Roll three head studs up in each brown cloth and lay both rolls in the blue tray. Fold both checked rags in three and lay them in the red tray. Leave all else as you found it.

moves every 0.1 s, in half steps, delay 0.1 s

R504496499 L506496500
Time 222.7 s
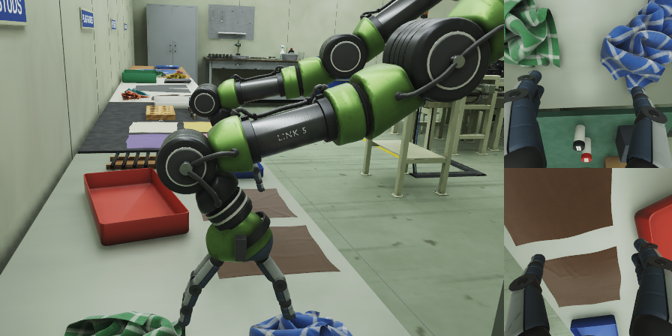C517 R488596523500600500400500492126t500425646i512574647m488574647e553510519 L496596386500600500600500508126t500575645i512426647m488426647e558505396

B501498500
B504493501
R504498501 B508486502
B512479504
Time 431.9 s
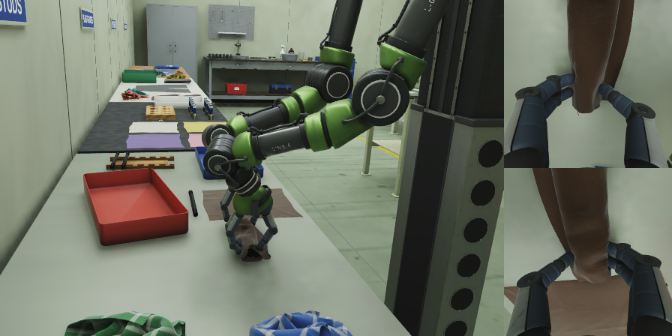C517 R495620525501600491401500487040t500472645i512529646m488530646e552530555 L501619485499600509599500513035t500524645i512473646m488471647e560526459

R503492499t500515496i500488497m500487497 L502496501t500494499i500505500m500507499
Rt500510498i500493499m500491498 L502496501t500494498i500505499
R502500501t500503500i500498500m500495499 Lt500493498i500506499m500508498
R502500501m500497500 L500496500t500493498i500506499m500509498
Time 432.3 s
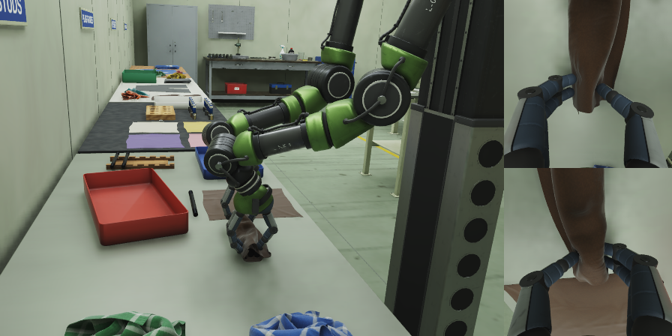C517 R495619525501600491401500487028t500478643i512523645m488525645e552530555 L501618485499600509599500513029t500520644i512476646m488473647e560526459

Rm500496500 Lt500494498i500506499
R502498501t500503500i500498500m500495500 L503496499t500493498i500506499m500508498
Rt500504500i500497500 Lt500493498i500506498m500508498
R502496501t500505499i500496500m500494499 L504496499t500493498m500509498
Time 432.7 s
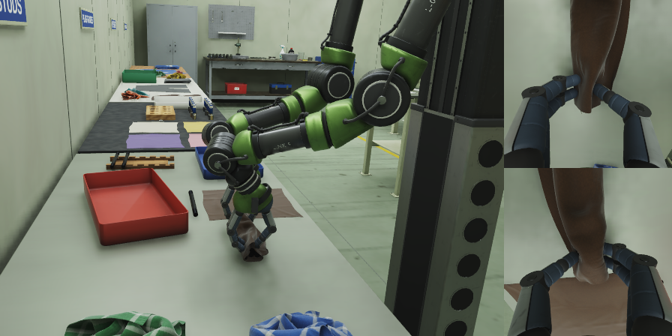C517 R495619525501600491401500487029t500478644i512522645m488525646e553530555 L501618485499600509599500513016t500514642i512482645m488479645e561526459

Rt500506498i500495499m500492498 L502496501t500494498i500505499m500509498
R504496501t500507498i500495499m500492498 Lt500495499i500505500m500507499
R504496501t500507498i500495499m500491498 L500496500t500495499i500505500m500507499
R504496499i500496499m500491498 L502496501t500494499i500506499m500506499
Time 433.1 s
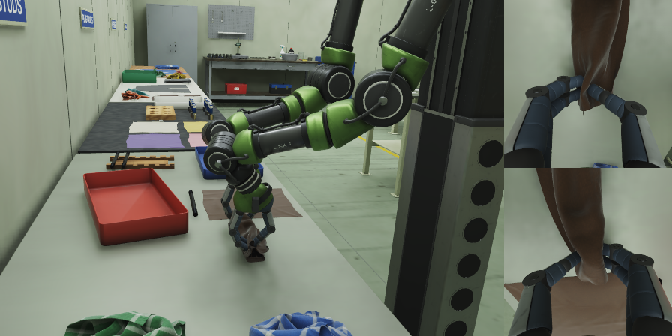C517 R495618525501600491401500487021t500482643i512518645m488522646e553530555 L501617485499600508599500513003t500507640i512487644m488486644e561526459

Rt500506499i500496499m500491498 L502496501t500494498i500506498m500507498
Rt500506499i500495499m500493499 Lt500493498i500506498m500507498
R502498501t500506499i500495499m500494499 Lt500493497i500507498m500508497
R500498500t500506498i500494499m500494499 Lt500492496i500508497m500509497
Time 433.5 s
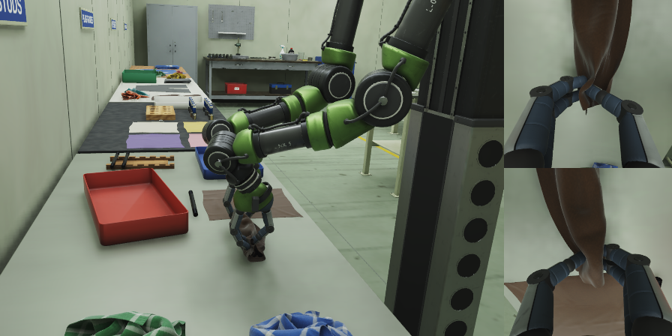C517 R496618525501600491401500487005t500490641i512512644m488512644e553530555 L501617485499600508599500513000t500504641i512491644m488490644e561526459

Rt500506498i500494499m500494499 Lt500491496i500509497m500510497
Rt500506498i500494499m500494499 Lt500490495m500510496
Rt500506498i500494498m500494498 Lt500489494i500510496m500511495
Rt500507498i500493498m500493498 Lt500488494i500511496
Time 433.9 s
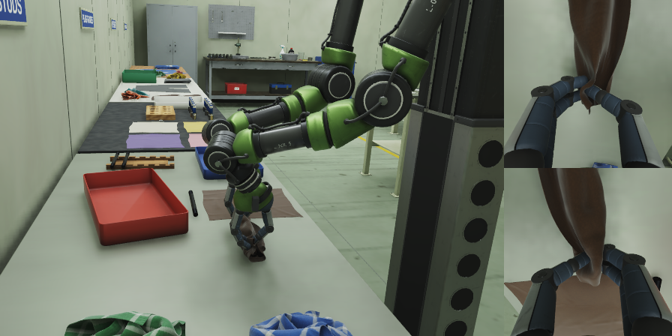C517 R495618525501600491401500487000t500495640i512508644m488508643e553530555 L501617485499600509599500513000t500504641i512492644m488491644e561526459

Rt500508497i500492497
Rt500509496i500491497m500492497
Rt500510495i500490496m500490496 Lt500487494i500511495m500512495
Rt500511495i500489496m500489496
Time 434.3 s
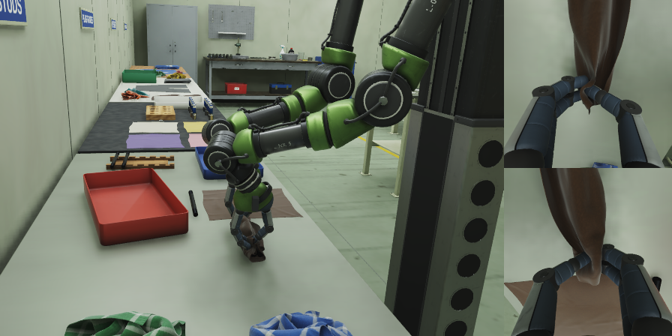C517 R495617525501600491401500487000t500496641i512507644m488507644e553530555 L501617485499600509599500513000t500503641i512492644m488491644e561526459

Ri500489495
Rt500512494m500489495 Lt500487493i500512495
Ri500488495m500488495
hold
Lm500513495
Rt500513494
hold
R502496501t500513493 L503496499
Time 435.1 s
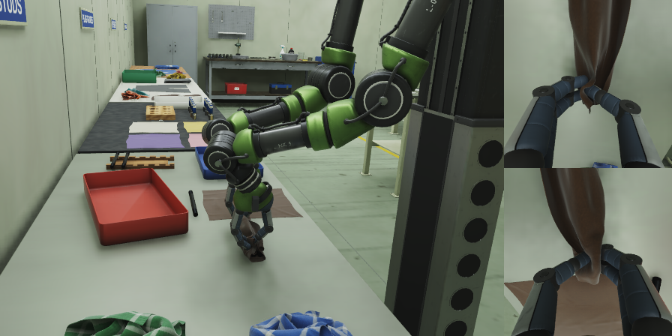C517 R495617525501600491401500487000t500496642i512507645m488507645e553530555 L501617485499600508599500513000t500503642i512492645m488491645e561526459

R502494501499500502500t500513493i500487494m500487494 L503494499499500502500m500513494
R502490501499500504500 L503490499499500504500
R504486499 L502486501501500504500t500486493
R504484499500500506500 L502484501500500506500
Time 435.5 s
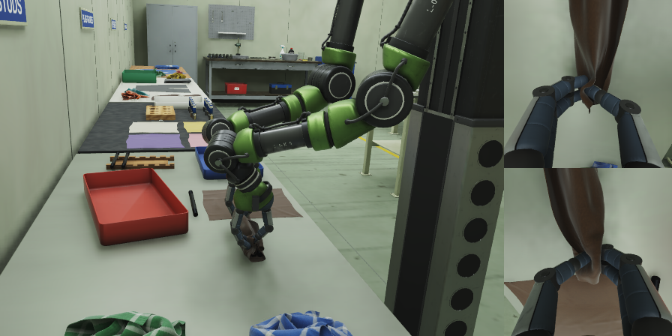C517 R495617525500600491401499487000t500496642i512507645m488507645e554530555 L501616485498600508599501513000t500503642i512492645m488491645e562527459

R504482499 L502482501i500513494
R502482501500500506500 L504482501500500506500
R502480501498500506500 L502482501t500486492m500514494
R502482501498500506500 L502482501500500506500
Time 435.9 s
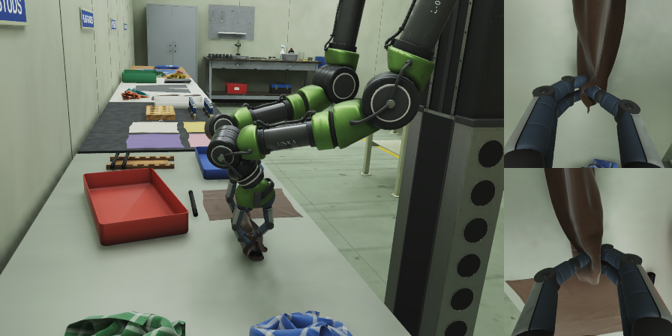C517 R496614525498600491401497487000t500496642i512507645m488507645e556530556 L501614485496600508599503513000t500503642i512492645m488491645e565527458

R503482499 L503482499498500506500
R503482499500500506500 L503482499498500506500
R503482499 L503478499498500506500
R504484501 L503482499
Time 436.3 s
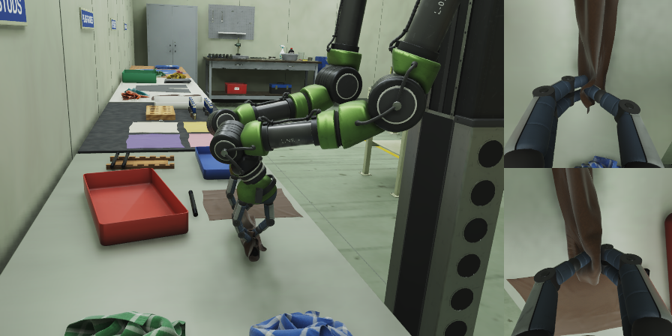C517 R495611525495599490401493487000t500496642i512507645m488507645e559531557 L501611485492599508599507513000t500503642i512492645m488491645e568528458

R504486501499500504500 L503484499501500504500
hold
hold
L502496501
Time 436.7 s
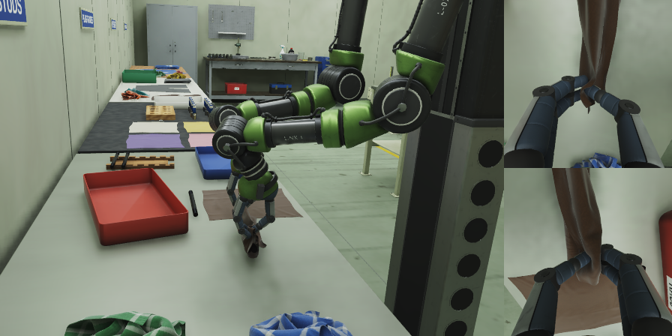C517 R496610525493599490401492487000t500496642i512507645m488507645e561531558 L501610485490599508599509513000t500503642i512492645m488491645e570529457

hold
hold
hold
hold
R504498495 L503496497
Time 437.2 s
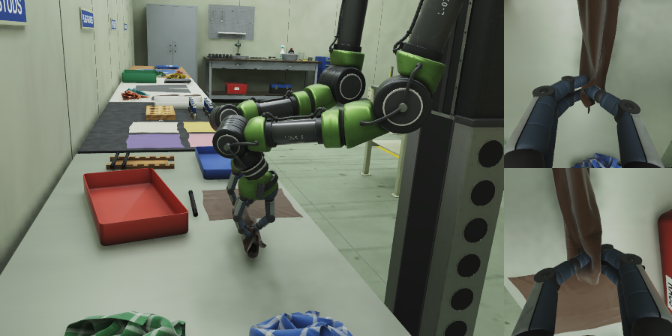C517 R496610525493599490401491487000t500496642i512507645m488507645e561531558 L501609485490599508599509513000t500503642i512492645m488491645e570529457

R505500491500498500500 L504496493
R507500485 L504498489500498500500
R510500482 L505498485
R513502479501498498500 L506500483498498499500
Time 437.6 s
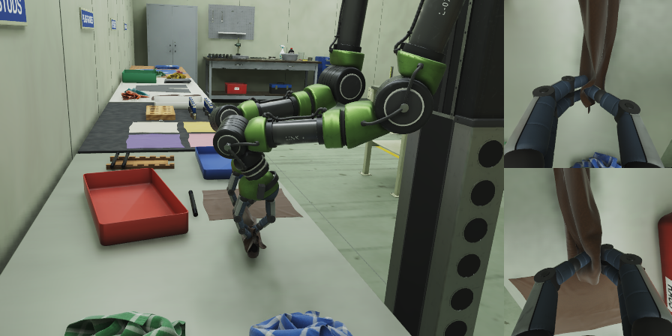C517 R496610524493599490401491487000t500496642i512507645m488507645e561531558 L502609484490599508599509513000t500503642i512492645m488491645e570529457

R513502479 L508500482498498499500
R513504479501496498500 L508502482
R514504482 L508502484501498498500
R514504484 L508504484501498498500
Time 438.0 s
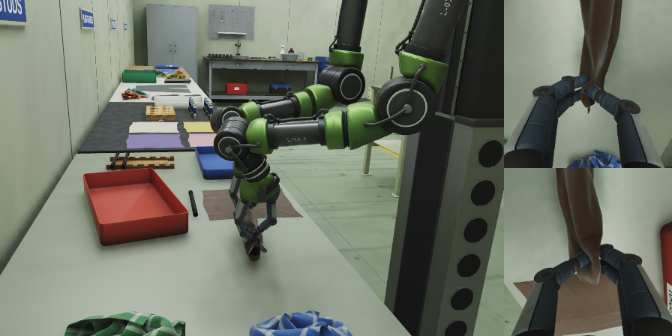C517 R498610520494599490401492485000t500496642i512507645m488507645e560531557 L502610481491599507599508514000t500503642i512492645m488491645e571529456

R515506488500498500500 L507504485
R514506490501496498500 L507504485500498500500
R516506490 L508504488500498500500
R515506492 L508504490
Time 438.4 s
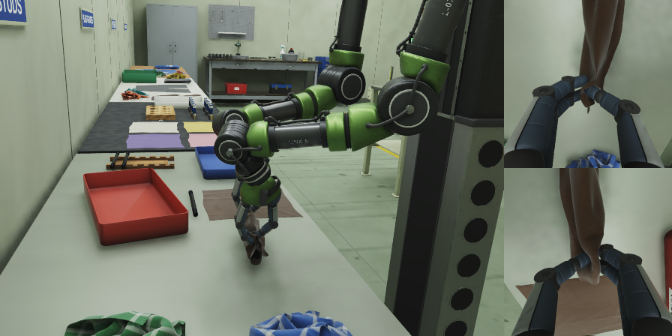C517 R500611519494599490402493484000t500496642i512507645m488507645e560531557 L503611479491599508599507515000t500503642i512492645m488491645e572529456

R516508495501498498500 L508506490499498497500
R516510495 L508506490499498497500
R516512495501498498500 L507508492
R516514497 L507510492501498498500
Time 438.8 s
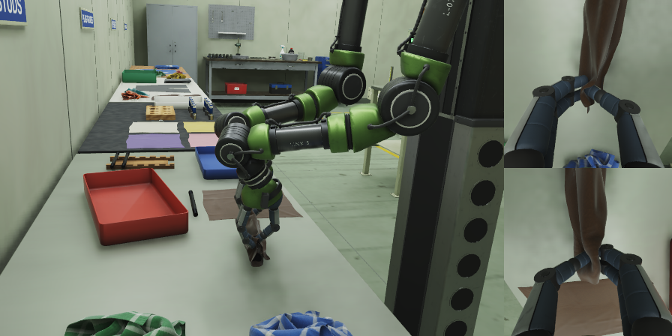C517 R502613518495599491402494483000t500496642i512507645m488507645e561531557 L504612478492599507598506516000t500503642i512492645m488491645e572529455

R518514497501498498500 L509512492501498496500
R518514497501500496500 L509512492
R518514497 L508512494501498496500
R515514499 L508512496
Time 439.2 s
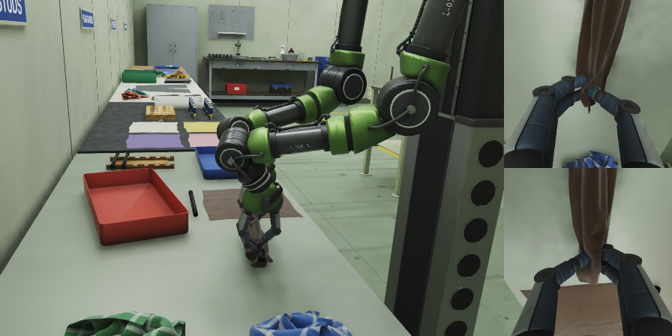C517 R504615517497600491402495482000t500496642i512507645m488507645e561531557 L505614476494600508598505517000t500503642i512492645m488491645e572529455

R513512500499498497500 L508510496501498498500
hold
hold
R504500501500500500500
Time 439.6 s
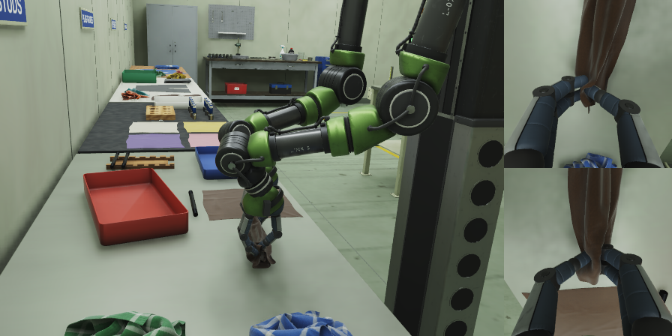C517 R506617517498600491402497482000t500496642i512507645m488507645e561531557 L506616476495600508598504518000t500503642i512492645m488491645e571529455

L502500501
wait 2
R506500500i500488494m500488494 L502502501m500513494
R508500501t500505497i500495497m500496497 Lt500495497i500505497m500506497
R510500501t500488502i500510501m500510501 Lt500513502i500491500m500492500
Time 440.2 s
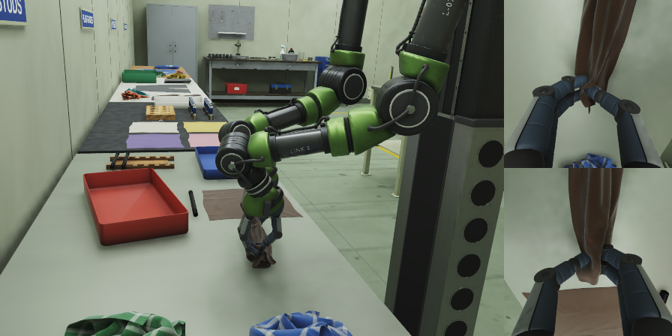C517 R506617517498600491402497482000t500496642i512507645m488507645e561531557 L506616476495600508598504518000t500503642i512492645m488491645e571529455

R510498501t500481504i500520502m500520502 Lt500523503i500482501m500482501
R512498502t500475504i500521502m500521502 Lt500527503i500480502m500480501
R512498502t500484502i500514501 Lt500517502i500487502m500487501
R511500504i500506500m500509500 Lt500507501
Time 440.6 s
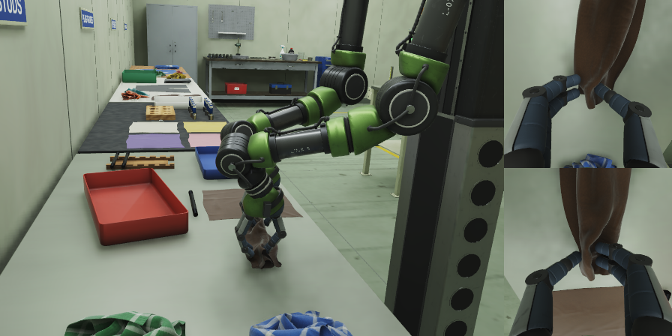C517 R507617517498600491402497482026t500479645i512522646m488522646e562531558 L506616476495600508598504518028t500522645i512478646m488478646e571529455

R509498503m500505500 L503498499
R508494501499500502500m500501500 L503494499
R509490499499502504500m500499500 L505488497499502502500
R509482497500502506500 L508482496498502506500
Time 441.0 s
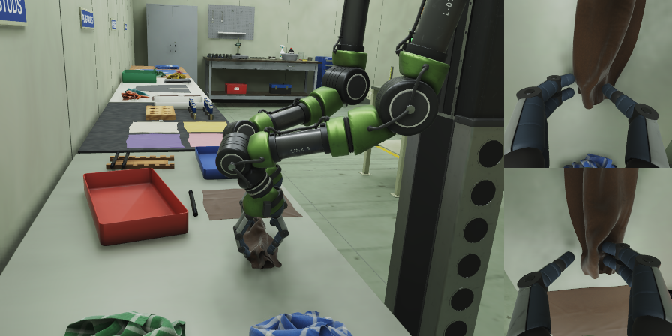C517 R509617518498600491402496482041t500471645i512528647m488530646e564531559 L506616476495600508598504518040t500529646i512472647m488472646e571529455

R509474497499504508500 L511476493497502508500
R509470497499504508500 L511472493499504508500
R510468495497504508500 L511470493499504508500
R508468494497504508500 L511470493499504508500
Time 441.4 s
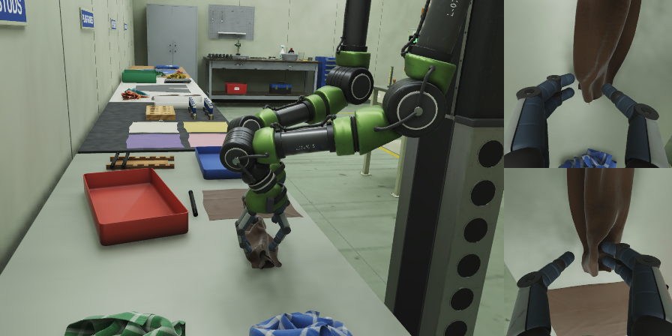C517 R510614517494599491402493483040t500471645i512528647m488529646e567531561 L507613475492599507598507517040t500529646i512472647m488472646e575530454

R508470494499504508500 L509470492497504509500
R508468494499504510500 L511470491497504509500
R509470497499504510500 L511470493497504509500
R509474497 L511476493
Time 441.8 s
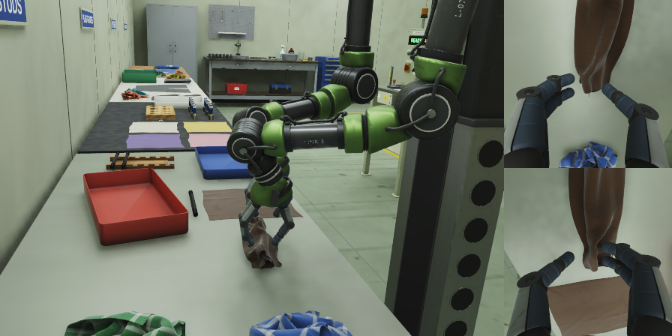C517 R511609516490599490402488485040t500471645i512528647m488529646e571531563 L508608474487599507598512514040t500529646i512472647m488472646e580530454

R508478496498502506500 L508480494500502506500
hold
hold
hold
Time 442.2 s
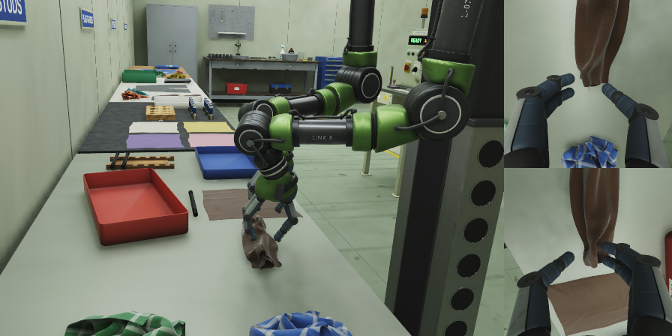C517 R512605516486598489402485487040t500471645i512528647m488529646e574530565 L509605473484599506598515513040t500529646i512472647m488472646e584531453

L502498501
hold
hold
hold
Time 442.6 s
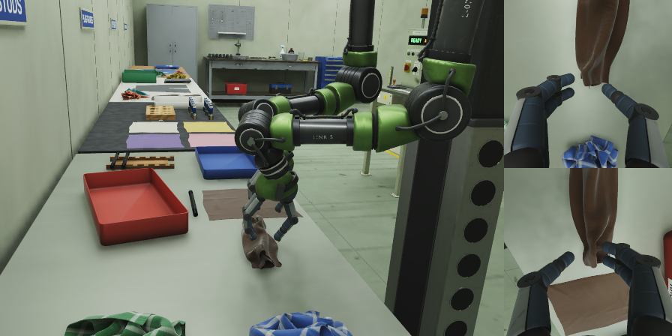C517 R512605516486598489402485487040t500471645i512528647m488529646e574530565 L509605473484598506598515513040t500529646i512472647m488472646e585531453

R499504496503502509500 L504498495499500502500
R497508489509504518500 L508500490
R495514477511504529500 L512500483497498503500
R494516466513506538500 L516498478496496505500
R496516461511506544500 L519498475496496505500
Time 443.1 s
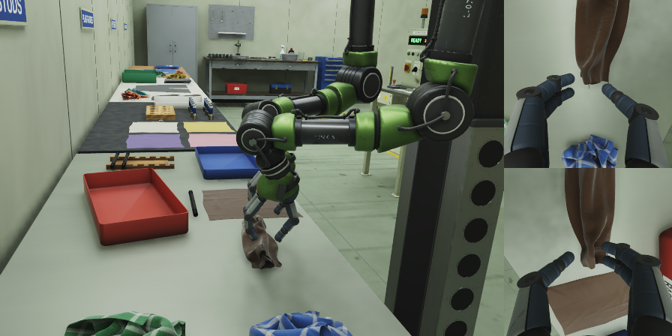C517 R511607514476597494404476488040t500471645i512528647m488529646e574530567 L510605471483598506598516513040t500529646i512472647m488472646e587531452

R499514458508506545500 L521498473496496505500
R502510456503506543500 L522498471496496505500
R504506455498504539500 L522498471496496505500
R506504458495504534500 L522496471496496507500
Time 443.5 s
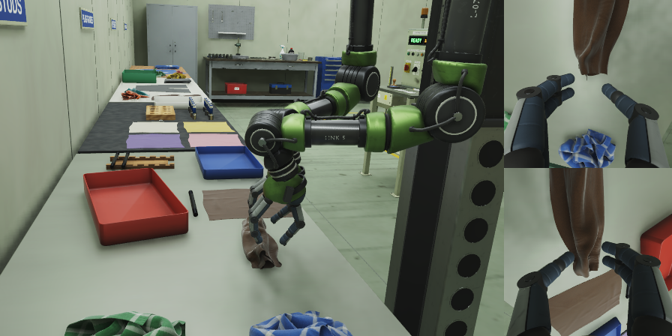C517 R510609508454589500412455489040t500471645i512528647m488529646e574530570 L513605467480598503597519515040t500529646i512472647m488472646e592531452

R506504462493502527500 L523496474496496507500
R506504468492502523500 L523494474496496507500
R506506475492500516500 L523494474496496505500
R504508482492500512500 L523492474496496505500
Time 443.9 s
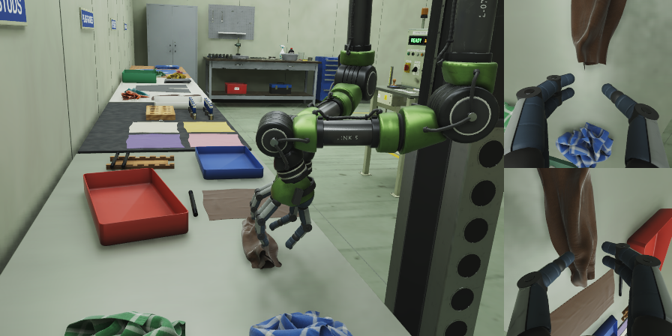C517 R510609502441581498419441492040t500471645i512528647m488529646e573530572 L516604463476597501596523517040t500529646i512472647m488472646e597531451

R502510488 L525494475496496505500
R502512494494500504500 L523492474496496505500
R501514496 L523492474494496504500
R501516498 L523492476494496504500
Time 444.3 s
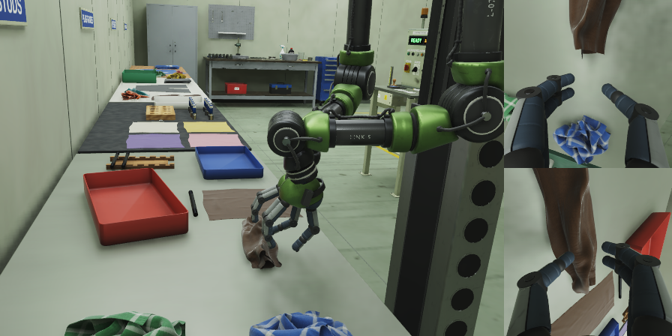C517 R510611499438578495422438494040t500471645i512528647m488529646e573530572 L519603458474597499595526518040t500529646i512472647m488472646e603530451

R502518501 L525492477494496504500
R502520501 L525490477496496505500
R501520503 L525490477496496505500
R503518503503500499500 L521490480496496505500
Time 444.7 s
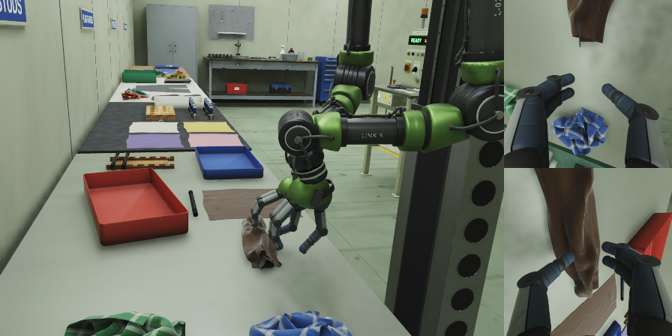C517 R510614499438578495422437495040t500471645i512528647m488529646e572530571 L522602455472596496594528519040t500529646i512472647m488472646e606529451

R503514503 L518492485
L511494491497498503500
hold
hold
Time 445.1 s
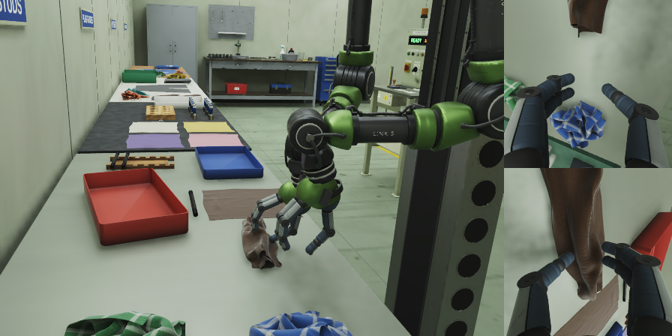C517 R510616500438578496422438494040t500471645i512528647m488529646e572530570 L525601452470595494593531521040t500529646i512472647m488472646e611528452

L502500501
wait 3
R500500500
R500502500
hold
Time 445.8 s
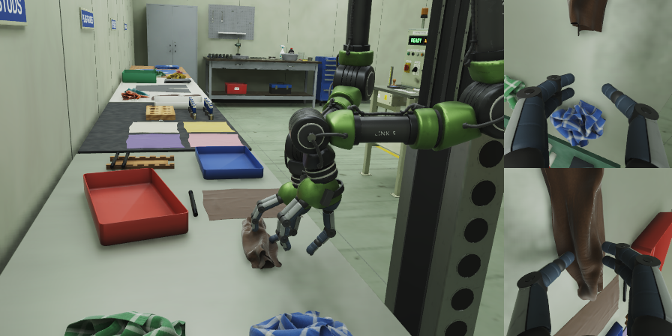C517 R510616500438578496422438494040t500471645i512528647m488529646e572530570 L525601452470595493593531521040t500529646i512472647m488472646e611528452

R502502501
R502502501
hold
hold
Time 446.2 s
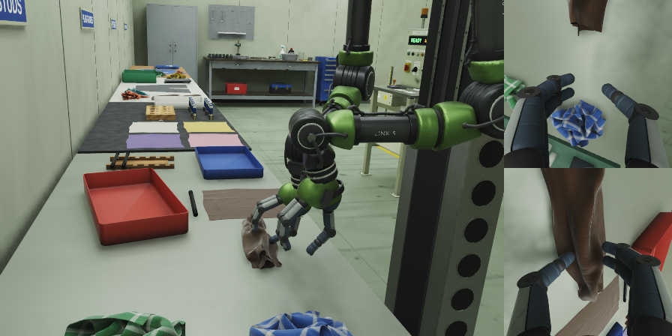C517 R510617500438578496422438494040t500471645i512528647m488529646e572530570 L525601452470595493593531521040t500529646i512472647m488472646e611528452

hold
hold
R502502501
hold
R502504501
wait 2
R499500502t500498501
Rt500497501
R504500501
R509502503t500497501
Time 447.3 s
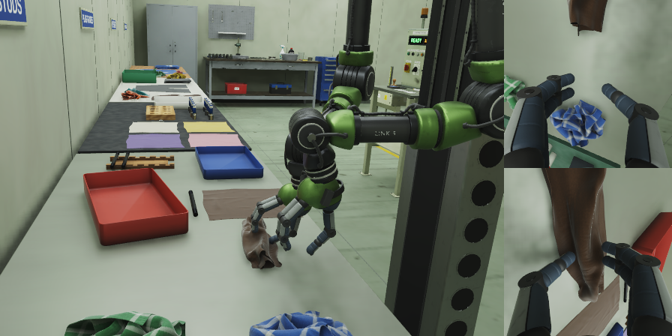C517 R510617500438579496422438494039t500472645i512528647m488529646e571530570 L525601452470595493593531521040t500529646i512472647m488472646e611528452

R514502502
R518502504t500496500
R518502502
R520502502t500495501
